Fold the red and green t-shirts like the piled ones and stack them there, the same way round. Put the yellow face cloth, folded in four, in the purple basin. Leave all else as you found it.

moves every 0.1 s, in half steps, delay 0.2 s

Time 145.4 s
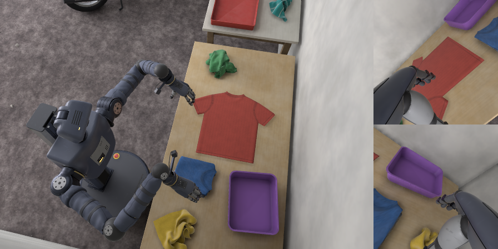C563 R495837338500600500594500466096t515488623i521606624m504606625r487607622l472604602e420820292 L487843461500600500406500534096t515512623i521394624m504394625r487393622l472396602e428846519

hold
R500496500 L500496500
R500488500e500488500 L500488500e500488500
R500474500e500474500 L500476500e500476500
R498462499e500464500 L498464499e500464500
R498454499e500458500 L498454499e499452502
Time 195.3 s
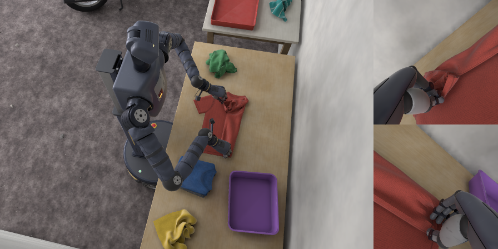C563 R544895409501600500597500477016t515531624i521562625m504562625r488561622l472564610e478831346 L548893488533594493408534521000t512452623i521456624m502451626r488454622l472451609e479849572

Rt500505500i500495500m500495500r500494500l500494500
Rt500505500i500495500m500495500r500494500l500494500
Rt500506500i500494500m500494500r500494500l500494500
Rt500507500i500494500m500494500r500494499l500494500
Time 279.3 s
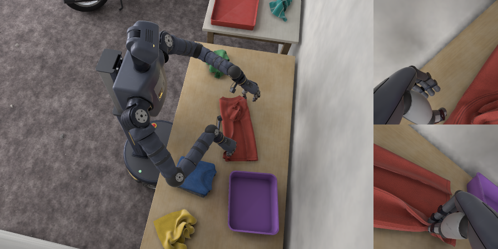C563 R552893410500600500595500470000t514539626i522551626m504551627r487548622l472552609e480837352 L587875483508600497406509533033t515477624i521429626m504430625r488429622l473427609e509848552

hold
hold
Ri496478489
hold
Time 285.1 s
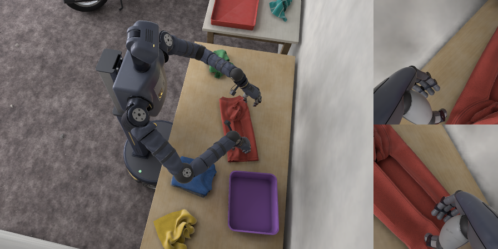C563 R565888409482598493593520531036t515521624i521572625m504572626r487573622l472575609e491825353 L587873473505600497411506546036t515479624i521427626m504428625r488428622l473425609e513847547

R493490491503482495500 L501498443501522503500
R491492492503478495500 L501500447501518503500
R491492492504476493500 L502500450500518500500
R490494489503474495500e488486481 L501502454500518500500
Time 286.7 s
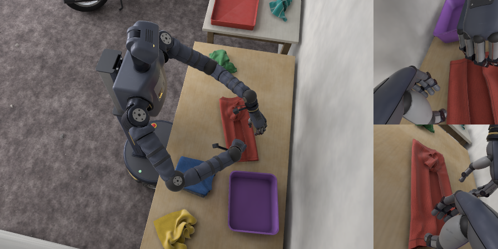C563 R558882402499600499542501591037t515521624i521572625m504572626r487573622l472575609e482821343 L587875431499600500445500583036t515479624i521427626m504428625r488428622l473425609e528840515

R494504494503472499500 L502516438499514497500
R495508497503474499500 L499522434498514499500
R495512497503474499500 L500528433497514498500e502478438
R496512495503476499500 L500530437497514498500e503470444
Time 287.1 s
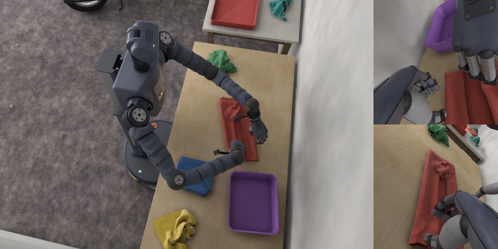C563 R556882401500600501519499598037t515521624i521572625m504572626r487573622l472575609e483823345 L587878417500600500455500589036t515479624i521427626m504428625r488428622l473425609e529837503

R497510498502480501500 L500528444497510498500e503466448
R497508498502486501500 L501520459497508498500e502470457
R498506499500490500500 L500514472e500476468
L501506487498502499500
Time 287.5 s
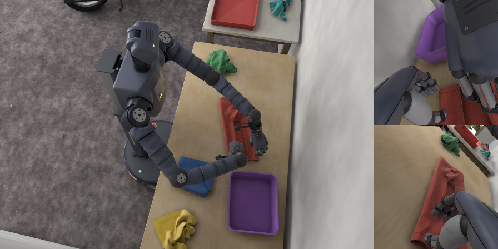C563 R555885400500600503504497600037t515521624i521572625m504572626r487573622l472575609e486824348 L587884405500600498463502593036t515479624i521427626m504428625r488428622l473425609e529831490

L500500496
hold
hold
R500504500 L500504500
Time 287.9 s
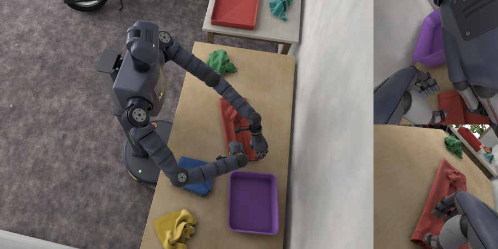C563 R555885400500600503499497600037t515521624i521572625m504572626r487573622l472575609e486824348 L587885401501600497465504594036t515479624i521427626m504428625r488428622l473425609e529827485

R500508500 L502510501
R501514503 L502514501e502496497
R502518504 L502518501e501494494
R502522504 L503522502e497494489
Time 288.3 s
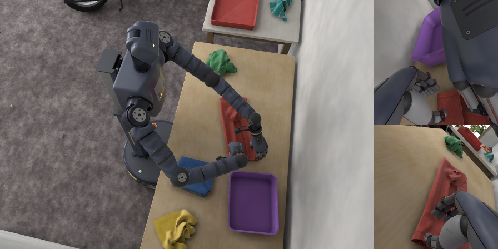C563 R555887400500600503499497600037t515521624i521572625m504572626r487573622l472575609e487825349 L587887401501600496465504594036t515479624i521427626m504428625r488428622l473425609e529827485

R501524503 L504526500e492492482
R501524503 L503524499
R502520501 L503520499
R502516501 L502514501
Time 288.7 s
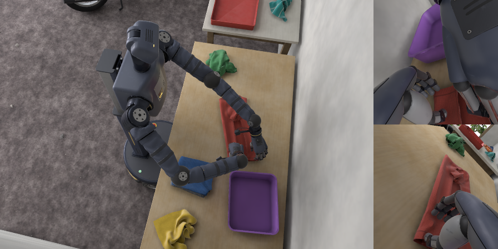C563 R556892401500600503499497600037t515521624i521572625m504572626r487573622l472575609e487827350 L588892401501600496465504594036t515479624i521427626m504428625r488428622l473425609e528826482

R501510503 L502510501
R501504503502500501500
hold
hold
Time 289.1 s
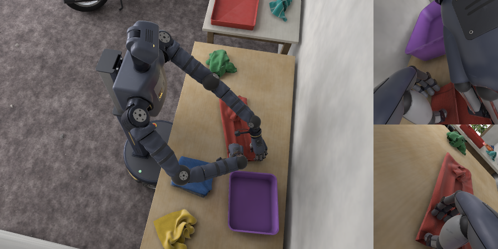C563 R556895401500600503499497600037t515521624i521572625m504572626r487573622l472575609e488828352 L588895401501600496465504594036t515479624i521427626m504428625r488428622l473425609e527825479

hold
R500502500 L500504500
R500504500 L500506500
R500504500 L500506500
R500504500
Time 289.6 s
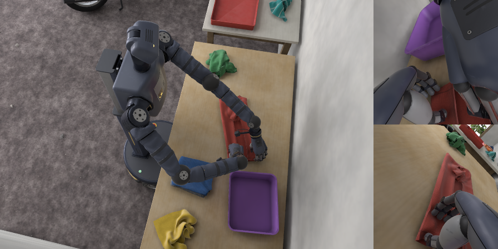C563 R556895401499600504499496600037t515521624i521572625m504572626r487573622l472575609e488829352 L588895401501600496465504594036t515479624i521427626m504428625r488428622l473425609e526825478

R500504500 L500508500t501499500m500499500
R500506500
hold
R500506500500500500500
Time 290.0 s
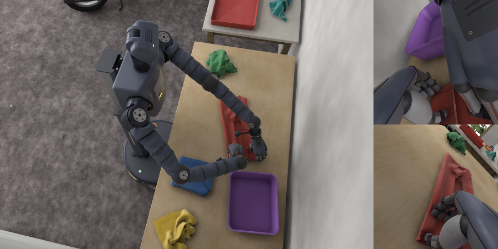C563 R556895401500600504499496600037t515521624i521572625m504572626r487573622l472575609e488829353 L588895401501600496465504594037t515479624i521428625m504428625r488428622l473425609e526824476

hold
Rt500501501m499500500 Li500501500
Lt501498500
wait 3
Rt500507500i500496500m500495500r500496500l500495500 L499508502t500495500i500505500m500503500r500505500l500505500
Ri500495500r500495500l500494500 Lm500504500r500506500
R501506503t500508499i500495500m500494500r500495500 L500510504500500500500t500495500i500506500m500505500r500506500l500505500
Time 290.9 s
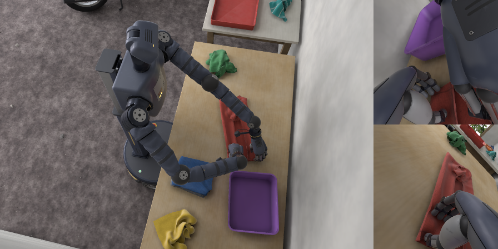C563 R556895402500600503499497600036t515521625i521572625m504572625r487573622l472575609e488829352 L588895401501600497465504594036t515479624i521428625m504428625r488428622l473425609e526824476

Rt501508499i500495500m500494500r500495500l500495500 L500510504t500495500i500506500m500505500r500506500l500505500
R500508504i500495500m500494500r500495500l500495500 L500510504t500495500i500506500m500504500r500506500l500505500
R501506503i500494500m500494500r500495500l500495500 L499510506t500495500i500506500m500504500r500506500l500505500
R501506503t500504500i500494500m500494500r500495500l500495500 L499510506t500495500i500506500m500504501r500506500l500505500
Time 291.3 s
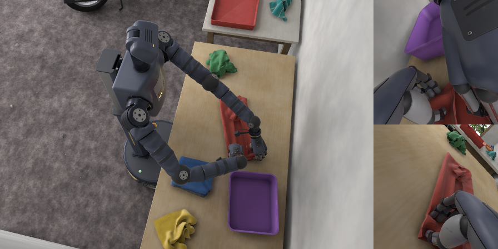C563 R556895402500600503499497600024t515528625i521567626m504566626r487567622l472569609e488829353 L588895402501600497465504594027t515475624i521434626m504433625r488435622l472431609e526825478

R501508503t500505500i500494500m501494500r500495500l500495500 L499510506t500494500i500507500m500504501r500506500l500505500
R501508503i500494500m501494500r500495500l500496500 Li500507499m500505500r500506499l500505500
R499508502t500506499i500493499m500493499r500495500l500496500 L499510506t500494500i500508500m500506500r500506499l500505500
R499508502t500507499i500493499m500493499r500495500l500496500 L499510506t501494500i500507500m500506500r500506500l500505500
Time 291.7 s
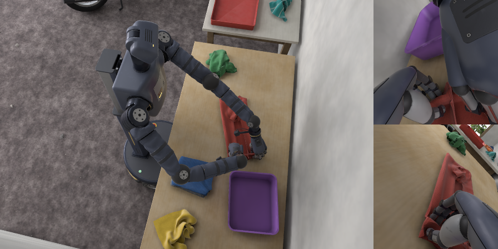C563 R556895403500600504499496600014t515531625i521560626m504560626r487560622l472562609e488829353 L588895402502600496465504594016t515471625i521441626m504438626r488442622l472438609e527826480

Rt500507499i500493499m500493499r500495500l500496500 L499512506t501493500i500508499m500505500l500505500
R499506502t501502499m500494499r500495500l501495500 L497512505t501492500i500508498m500506500r500505500l500505500
R500508500i500494499m500499499r500494500l501495500 Lt500496499m500506500l500505500
Rt501502499i500494499r500494500l500495500 L500512504i500504499m500506500l501505500
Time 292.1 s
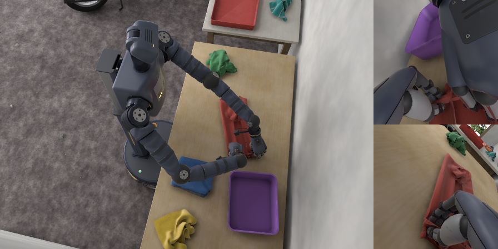C563 R556895404500600504499496600007t514533625i521555626m504555626r487555622l472558609e488829353 L588895403502600496465504594007t515467625i521446627m504444626r487448622l472443609e527827482

Rl500495500 Lt501495498m500505499l501504500
Rt502515496i499493497m500495498 L500512504t502479494i499510496m500504497r500501500
Rt503528490i498487494m501491497 Lt504466487i498516493m501507495
Rt505537483i498482491m501488495 Lt506458480i497520490m501509494
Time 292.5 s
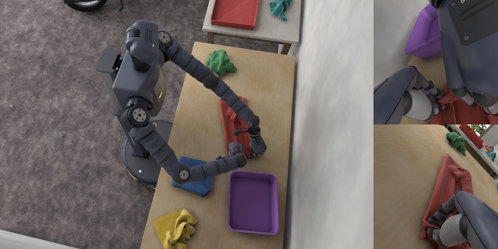C563 R556895404500600504499496600006t514532625i521551626m504554625r487549622l472552609e488829353 L588895403502600496465504594003t514467626i522449626m504448627r487452622l472449609e527828482

hold
Rt505535483i499480491m501489495 Li500521490
Lt506460480
Rt505535482i498479490m500488494
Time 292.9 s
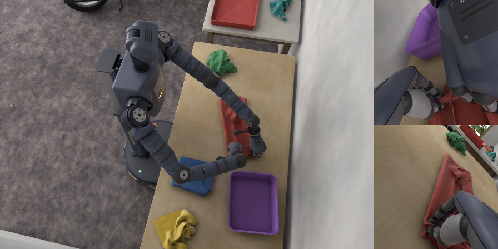C563 R556895404500600504499496600001t514536624i520551626m504552625r487547622l472549609e488829353 L587895403502600496465504594001t514464625i521448626m504448625r487453622l473451609e527828482

Rt505536482
L501510503
R500504500i497479490 L501506503m501511494
R500498500m503490495 L500500504
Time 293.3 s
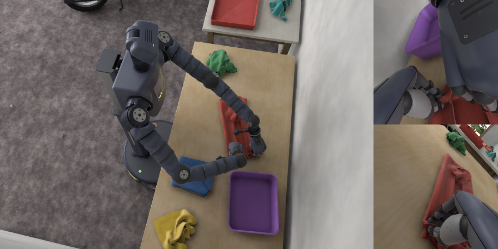C563 R556895404500600504499496600000t515536624i522551626m502550625r487547622l472549609e488829353 L588895403502600496465504594001t514464625i521448626m504448626r487453622l473451609e527828483

R499492502 L500494504e509498519
R499484502i497478489 L501486505e513492521
R499478502t505534483i497477489m503489495 L501478505e514490520
R499476502 L500476504e511490520
